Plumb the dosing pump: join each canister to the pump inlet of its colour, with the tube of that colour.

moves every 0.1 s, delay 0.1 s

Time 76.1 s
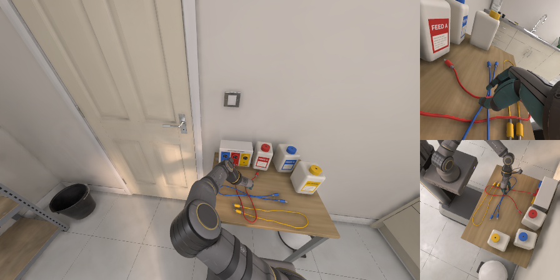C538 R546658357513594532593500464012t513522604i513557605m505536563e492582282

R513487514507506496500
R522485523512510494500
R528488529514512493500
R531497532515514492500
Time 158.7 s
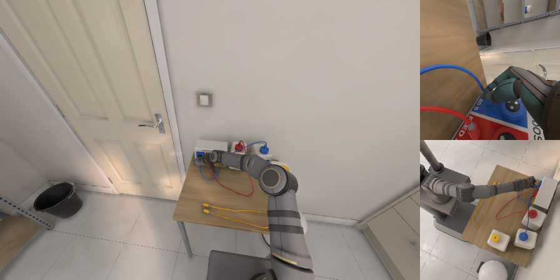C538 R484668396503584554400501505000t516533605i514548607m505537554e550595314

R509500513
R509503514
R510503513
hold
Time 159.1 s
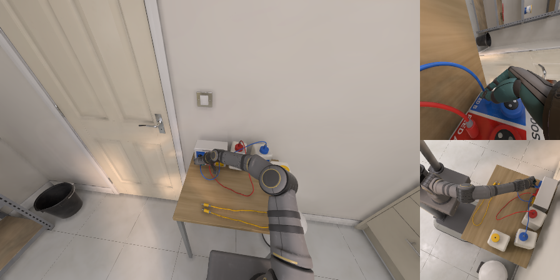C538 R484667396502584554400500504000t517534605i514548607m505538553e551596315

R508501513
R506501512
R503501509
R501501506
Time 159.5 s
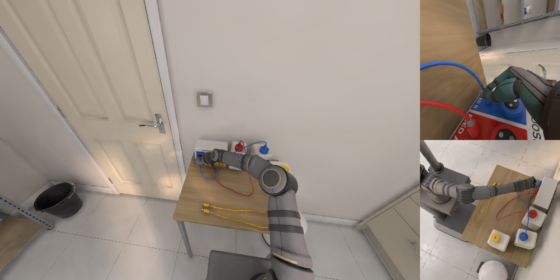C538 R484668397502584554400500504000t517534605i514549607m505538553e551596315

R501500505
R502500505
hold
hold
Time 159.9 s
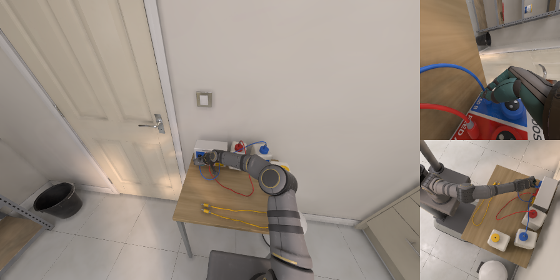C538 R483668396503584554400501505000t517534605i514549607m505538553e550595314

hold
R501500502
R499500499
R498500498t498517492i503478490m500499502
Rt498501498i501495497m500498506
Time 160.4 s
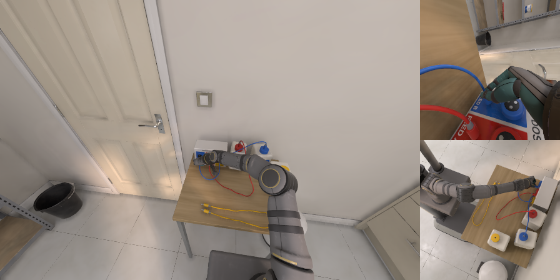C538 R483668395503584555400501505000t516534605i514548607m505538553e550594314

Rt497490499i499507498m500500507
Rt497489499i498510498m500501506
Rt497488500i498510499m500500504
Rt499493500i499506500m500499503
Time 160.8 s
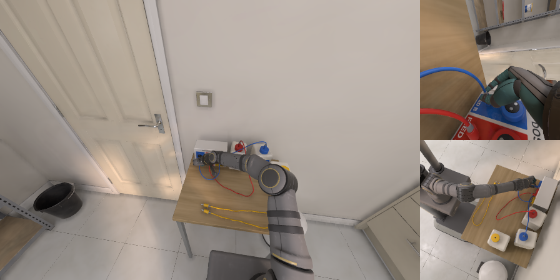C538 R482668395503584555400501505005t513527604i513552605m505537559e550594313

Rt500498500i500501500m500500501
Rt500499500i500501501m500500501
R500496498
R500491495t500499500
R500486492
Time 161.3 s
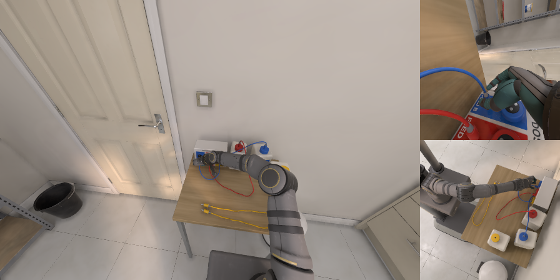C538 R482668395503584555400501505015t512520604i512558605m505537562e550594313

R500482490
R499480489
R499480489
R499485492
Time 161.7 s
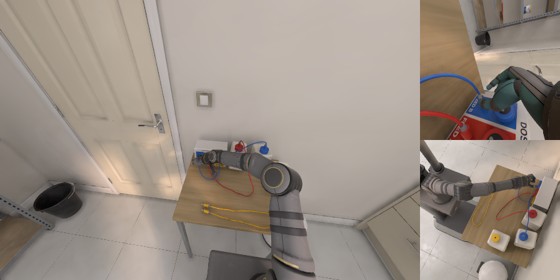C538 R482663392503583555400501505015t512520604i512559606m505537562e550589311

hold
hold
hold
R501499499
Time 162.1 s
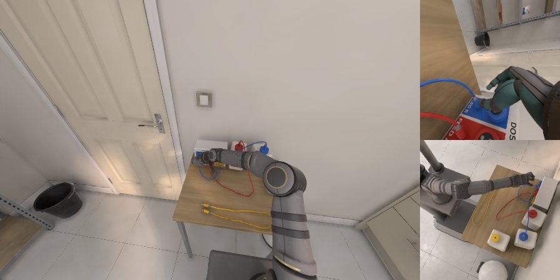C538 R482659390503584555400501505015t512520604i512559606m505537562e550586309

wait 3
Rt500503500i500497499
Rt501504500i501494499
Rt501511498i502487497m500500498
Rt500501500i500499500m499500500
R501501501t501509498i501493498m500500499
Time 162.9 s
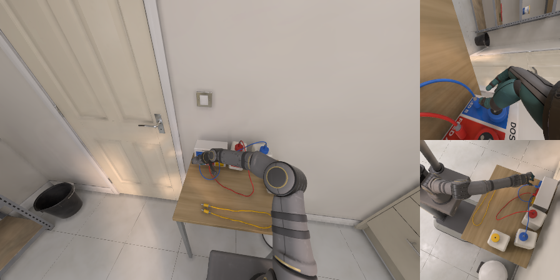C538 R482659390503584555400501505008t513524604i513553605m505537562e550586309

R501511506t500496501i499506501m500500501
R502521510i499504501
R502525512t499495501
R503523510
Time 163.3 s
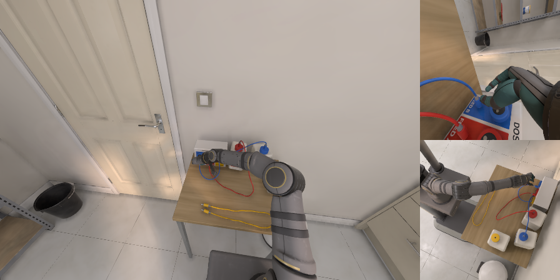C538 R482662391503584555400501505007t513526604i513553605m505537562e550588310

R502514507
R502507503
R501502501
Rt500502500i500498500
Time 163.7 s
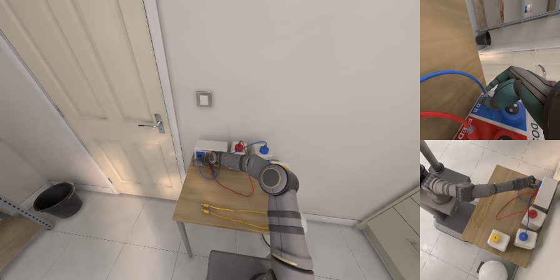C538 R482668394503584555400500505010t513524604i513555605m505537562e550593313

Rt501506499i501495499
Rt500502500i500498500
Rt501507498i501493498
Rt500498500i500501500
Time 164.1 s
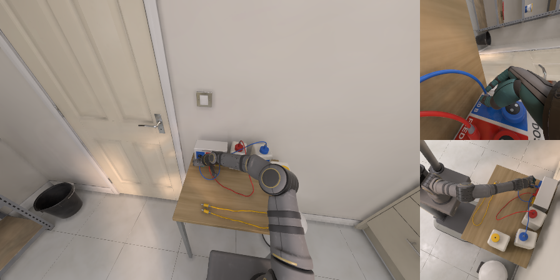C538 R482668394503584555400501505005t513527604i513552605m505537562e550593313

hold
Rt499497501i499504501
hold
hold
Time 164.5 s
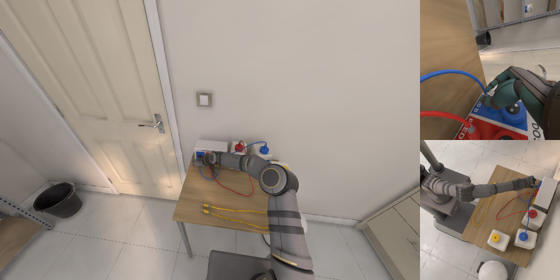C538 R482668394503584555400501505007t513526604i513553605m505537562e550593313

hold
Rt500502500i500499500
Rt500504500i500496500
Rt500504500
Rt500504500i501496500
Rt500504500i501496500
Rt500504500i501496500
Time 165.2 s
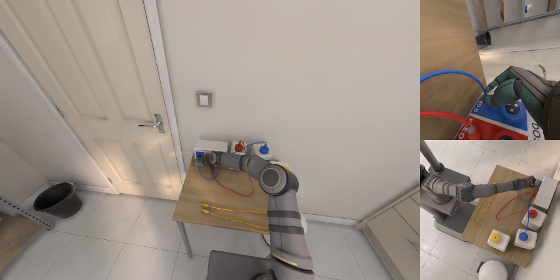C538 R482668394503584555400501505001t513530604i513549605m505537562e550593313

Rt500499500i500498500
Rt500505499i500495499
Rt501509497i501491497m500500498
Rt501513496i502488496m500500497
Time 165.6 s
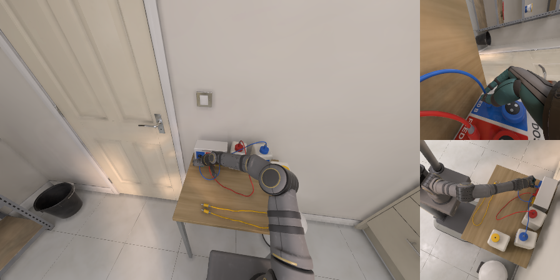C538 R482668394503584555400501505000t513530605i514548606m505537562e550593313

hold
Rm500500497
Rm500500497
hold
Rm500500497
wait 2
R502499503t502518493i503483492m500500498
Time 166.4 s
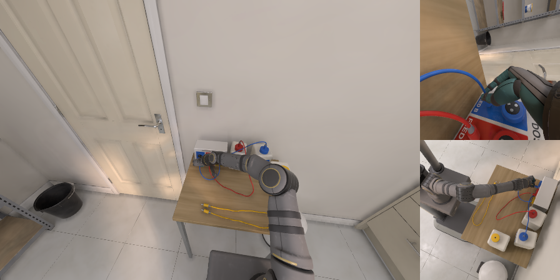C538 R482668394503584555400501505000t513531605i514547606m505537555e550593313

R504499506t502524489i504477488m500501498
R505498508
R506497509t502524489
R506497510i504477488m500500499
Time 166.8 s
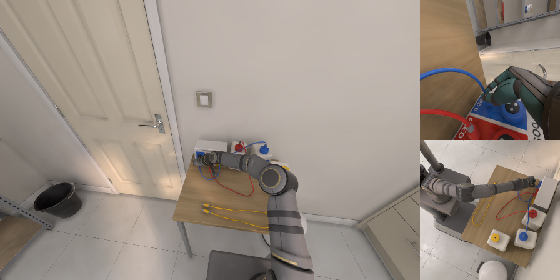C538 R483668395503584554400501505000t514532604i514546605m505538554e550594314

R507498510
R507501511
R508504512
R509505513
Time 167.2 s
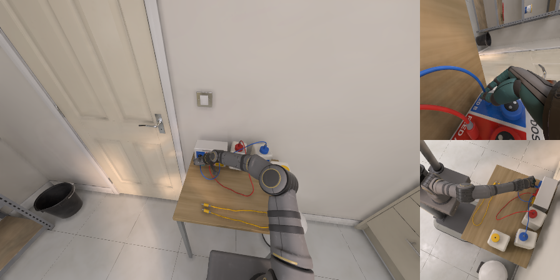C538 R484668396503584554400501505000t515532604i514547606m505538553e551595314

R509503514
R510500514
R510496514
R510496514
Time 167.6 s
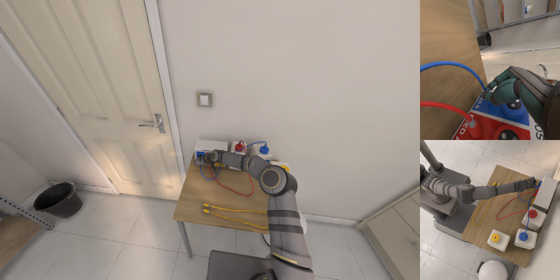C538 R484669397503584554400501504000t517534604i515548606m505538553e551596315

R510496514
R509498514
R507499513
R503499509502502500500
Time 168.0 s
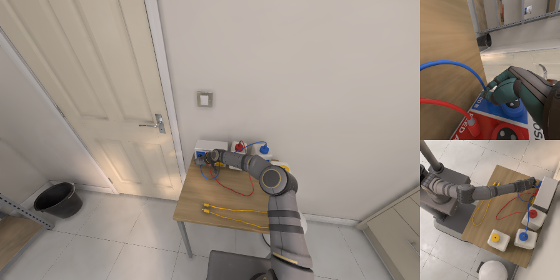C538 R485668397502585553400501503000t517535604i515549606m505538553e552597315

R500499505
R500499504
hold
hold
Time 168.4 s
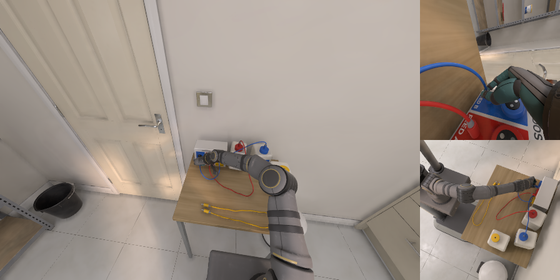C538 R484668396503584554400501504000t517536603i515546605m505538553e551596314

hold
hold
R501498500t499516492i503481490m500500501
R499499496t498505497i501492496m500499504
R499499495t496491501i498506500m500499507
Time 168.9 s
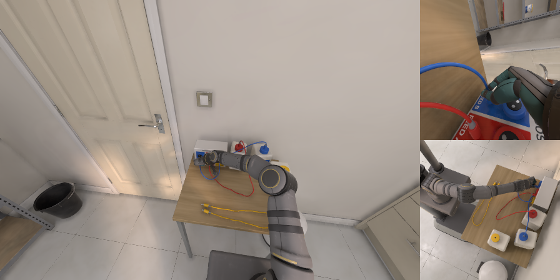C538 R484669396503584554400501505000t517537603i514544605m505538553e550596314

R499499495t496487502i498511501m500499505
R499497496t497486501i498513501
R499497496t498490501i498510501m500500502
Rt500496500i500504500
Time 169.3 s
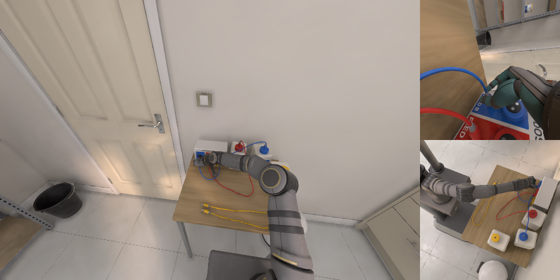C538 R483669394503584555400500505009t513524604i513555605m506536559e550594313

Ri500499500m500500502
Rt500501500i500498500m500500502
Rt500504500i500498500m500500502
Rt500504499i500498499
Rt501511497i502490497m500500499
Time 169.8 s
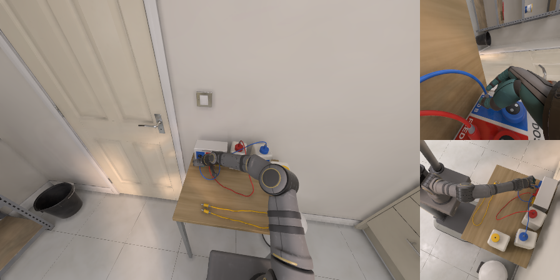C538 R482668394503584555400501505011t513523605i513556605m506536561e550593313

Rt500503499i500497499m499500500
Rt501510497i502490497m500500499
Rt501515495i502486495m500500497
Rt502518493i503483493
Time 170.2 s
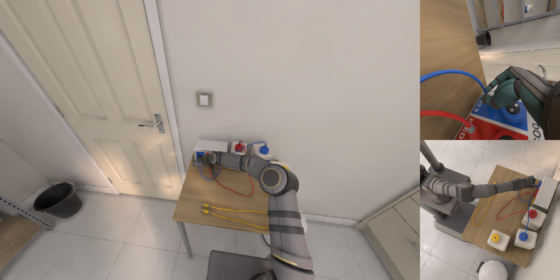C538 R483668394503584555400501505000t513530603i514550603m505536561e550593313

Ri503484493
Rt501514494i502486494m500500497
Rt501510497i502490497
Rt500506498i501493498m500500497
Rt500503499i501496499m500500497
Rt500502500i500497500
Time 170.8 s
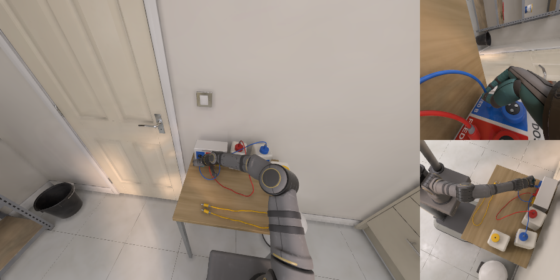C538 R482668394503584555400501505000t513532603i514547604m506536556e550593313

Rt500501500i500499500m500501499
Rt500500501
Rt500504499i501496499m500501501
Rt500508498i501493498
R500499501i501492497m500500499
Rt500508497
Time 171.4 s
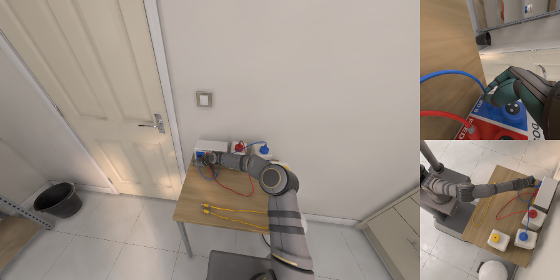C538 R482668394503584555400501505000t514532604i514547604m506537555e550593313

Rt500508497i501492497m500500498
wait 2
R503499504t501514495i502486495
R504499507t502520491i504481491
R506499509t502521491i504480491
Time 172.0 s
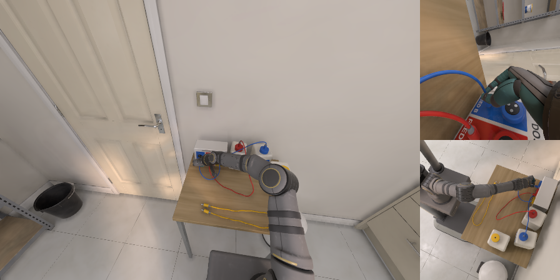C538 R482668394503584555400501505000t514532604i514547604m506537553e550593313

R506499511i504480490
R507499512
R507499512t502521490
R506499512
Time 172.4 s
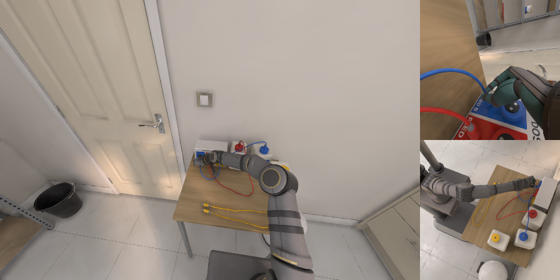C538 R483668395503584554400501505000t514532604i514546604m506537553e550595314

hold
R505500511
hold
hold
R507500512
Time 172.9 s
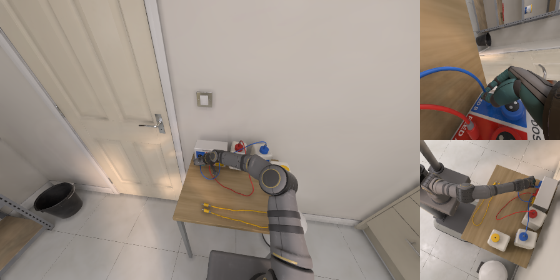C538 R483668396503584554400501504000t515532603i515547604m506537553e551595315

R508499514
R509499515
R510499516
hold
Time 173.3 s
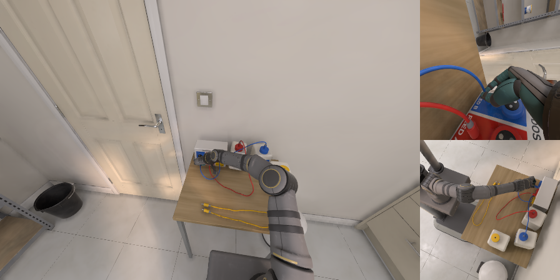C538 R484668396503584554400501504000t517533603i515548605m506537553e551596315

hold
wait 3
R509501514
R510500515
R510500516
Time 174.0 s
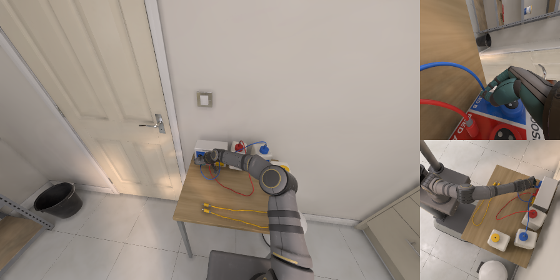C538 R484667397502584553400500503000t519534603i515548605m506537553e551596315

R511500517
hold
hold
hold
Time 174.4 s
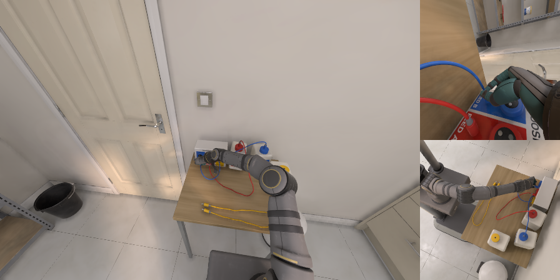C538 R489662400502585553400500503000t519535603i515549605m506537553e556592318

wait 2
R509500517
R508500517
R507500517
R507501517
hold
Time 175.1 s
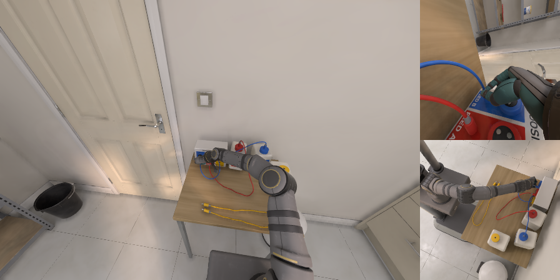C538 R484667399502585553400500503000t518536602i515550605m506537553e551597316

hold
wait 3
R502502504
R497503496t498517492
R496503495t497510496i502483493m500500502
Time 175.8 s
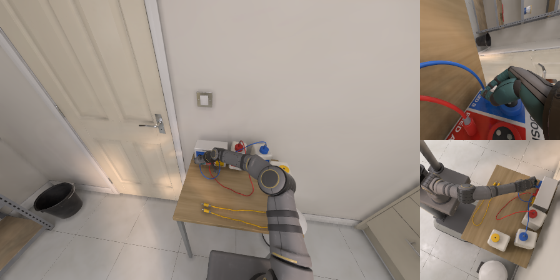C538 R484667398502584554400500504000t518536602i515550605m506537553e551597316

R497503496t496497500i500497498m500499505
Rt496488501i498507500m500500506
Rt496487501i498508500m500500505
Rt497487502i498509501
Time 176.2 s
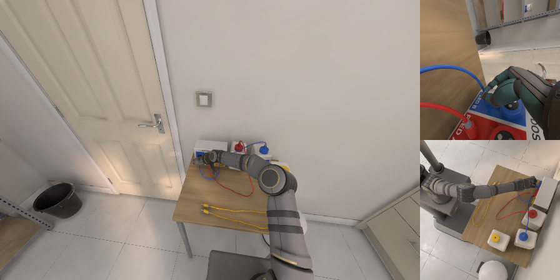C538 R483668396503584555400501505000t515531603i514550604m506537557e550595314

Rt499494501i499504501m500500502
Rt500499500m500500502
R501499499t500499500i500501500
R501496497t500499500m499500502
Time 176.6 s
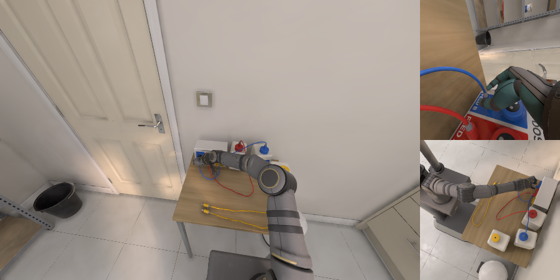C538 R483668396503584555400501505014t512521604i512558606m506537560e550595314

R500492495
R500486492
R499482490m500500501
R499480489
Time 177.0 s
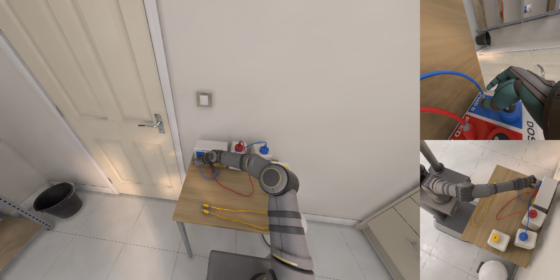C538 R482665394503584555400501505015t512520604i513558605m505537562e550593313

R499480489
R500485492
hold
hold
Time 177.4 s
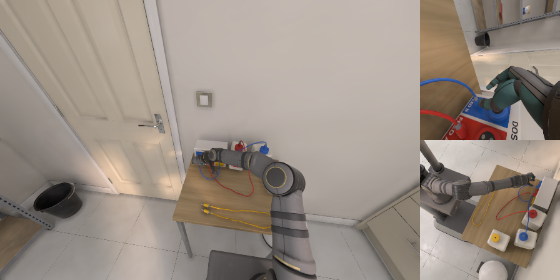C538 R482660391503583555400501505015t512520604i513559605m505537563e550587310

hold
hold
R499495494497506504500t500501500i500499500
R497490488493511508500
R496486483490516512500
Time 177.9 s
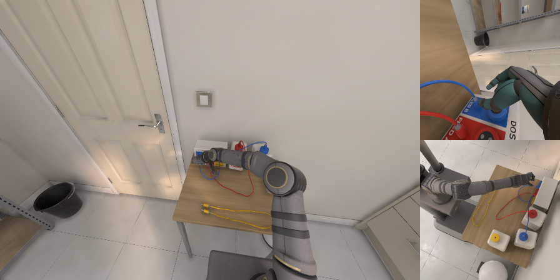C538 R482659390503584553400499508015t512520604i513558605m505537563e551586309

R496486481489518513500
R496488482489519514500
R496490482489519514500
R495492483489519514500
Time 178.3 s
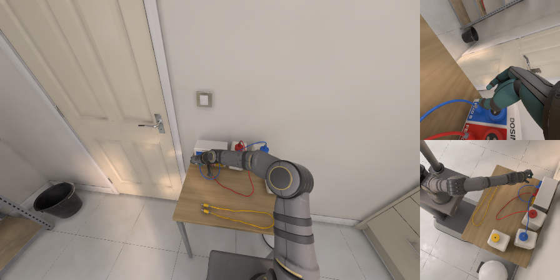C538 R480655384500590543405487528014t512521604i513558605m505537563e550580305

R495494483489519513500
R496496483489519513500
R496497484489519513500
R496499484489519514500
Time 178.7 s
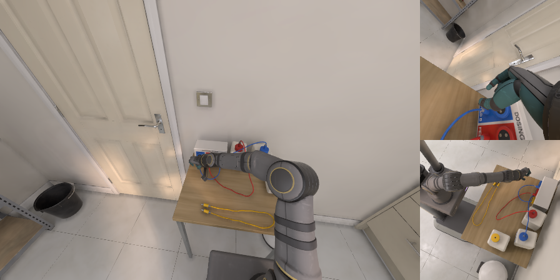C538 R478653378494595532416478550014t512521604i513558605m505537563e547575301

R496501484489518513500
R496503483489518513500
R496504483489518513500
R496505483489519514500
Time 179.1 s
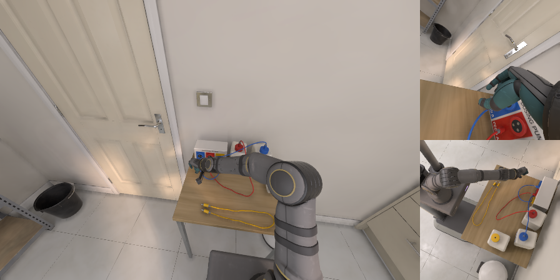C538 R477654372486596522432474568014t512521604i513558605m505537563e545571297

R495506482489519514500
R496507481489519514500
R496508481489519513500e499497497
R496509480489519513500e501499498
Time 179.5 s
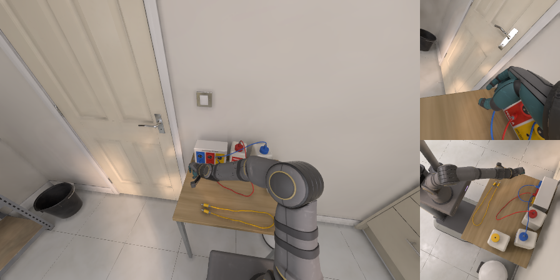C538 R474656366474596514452475584014t512521604i513558605m505537563e544569295

R496510479489519513500e501500500
R496511477489518513500e501500500
R496511476489518513500
R495512474489518514500
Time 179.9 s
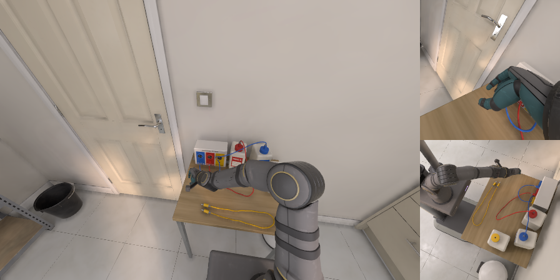C538 R472659359463592509474480595014t512521604i513558605m505537563e544569295

R495512473488519514500
R495512472489519514500
R495511471489518513500
R496510473490516511500
